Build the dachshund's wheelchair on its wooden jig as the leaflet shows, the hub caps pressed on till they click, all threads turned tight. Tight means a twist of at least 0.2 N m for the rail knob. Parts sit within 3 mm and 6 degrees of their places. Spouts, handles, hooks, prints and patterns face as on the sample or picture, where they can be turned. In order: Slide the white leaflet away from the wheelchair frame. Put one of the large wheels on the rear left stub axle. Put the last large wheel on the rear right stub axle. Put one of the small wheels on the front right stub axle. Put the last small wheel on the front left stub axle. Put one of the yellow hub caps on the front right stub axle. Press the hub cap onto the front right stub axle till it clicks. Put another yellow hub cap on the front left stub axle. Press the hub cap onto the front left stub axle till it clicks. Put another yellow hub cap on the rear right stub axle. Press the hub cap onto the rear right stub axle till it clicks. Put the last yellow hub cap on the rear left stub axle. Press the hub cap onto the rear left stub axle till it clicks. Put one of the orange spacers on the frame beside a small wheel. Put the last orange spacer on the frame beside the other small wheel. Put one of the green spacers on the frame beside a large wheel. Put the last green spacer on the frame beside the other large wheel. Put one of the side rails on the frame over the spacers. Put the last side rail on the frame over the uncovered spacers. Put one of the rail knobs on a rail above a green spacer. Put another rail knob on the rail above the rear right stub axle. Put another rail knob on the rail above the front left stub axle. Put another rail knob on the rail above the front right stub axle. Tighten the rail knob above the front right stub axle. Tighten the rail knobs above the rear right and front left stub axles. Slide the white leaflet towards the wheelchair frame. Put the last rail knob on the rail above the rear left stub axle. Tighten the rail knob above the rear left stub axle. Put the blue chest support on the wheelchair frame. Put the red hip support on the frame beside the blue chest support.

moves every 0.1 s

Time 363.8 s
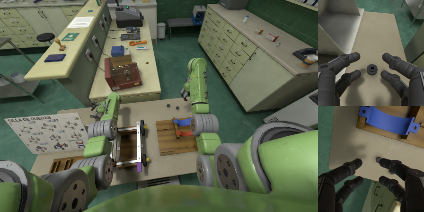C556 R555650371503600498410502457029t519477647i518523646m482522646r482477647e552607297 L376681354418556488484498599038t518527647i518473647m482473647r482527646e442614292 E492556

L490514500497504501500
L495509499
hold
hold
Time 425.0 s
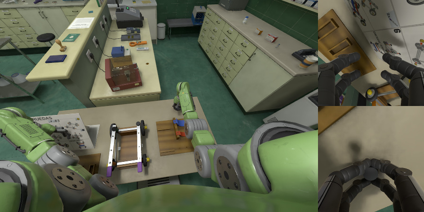C556 R544696377500600500408500538000t519494646i518506646m482506645r482494645e548624300 L363656293515599494541500591038t518527646i518473646m482473646r482527647e420598257 E492556

R500488499500499500500
R499475498500497500500
R493469494500492500500
R488469490500486500500
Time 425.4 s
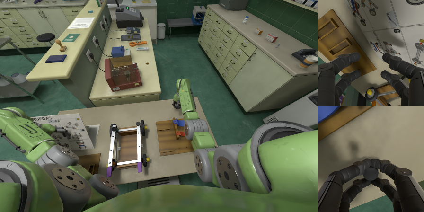C556 R542685375500600501405500530000t519494646i518506646m482506645r482494645e548623298 L363656293514599494541500591038t518527646i518473646m482473646r482527647e420598257 E492556

R483474487500483500500
R479480486499482500500
R478485485499481500500
R478487484499481500500
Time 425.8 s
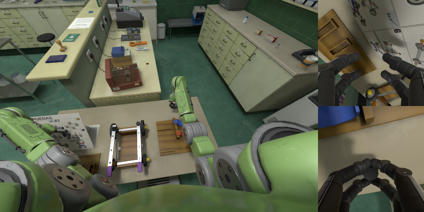C556 R533677369500600500400500502000t519494646i518506646m482506645r482494645e545621294 L363656293515599494541500591038t518527646i518473646m482473646r482527647e420598257 E492556

R477489483499482500500
R477489483500482500500
R477489482500482500500
R478489482499482500500
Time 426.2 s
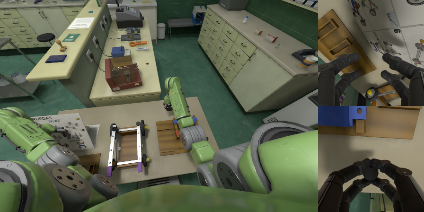C556 R522672362501600500403501475000t519494646i518506646m482506645r482494645e542621288 L363656293515599494541500591038t518527646i518473646m482473646r482527647e420598257 E492556

R478489482499481501500
R478490482499481501500
R478489482499482500500
R477489482500482500500
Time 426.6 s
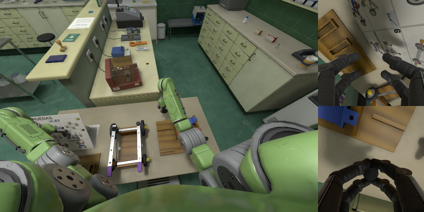C556 R512667354501600500414501448000t519494646i518506646m482506645r482494645e539619284 L363656294515599494541500591038t518527646i518473646m482473646r482527647e420598257 E492556

R478489482500482501500
R478489482499482501500
R478488482499482500500
R479488483500482500500
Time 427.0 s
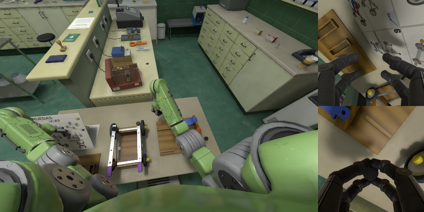C556 R502663346501600500432500427000t519494646i518506646m482506645r482494645e537616280 L363656294515599494541500591038t518527646i518473646m482473646r482527647e420598258 E492556

R478488482500482501500
R478488482500482501500
R479488482500482500500
R479487482499482500500
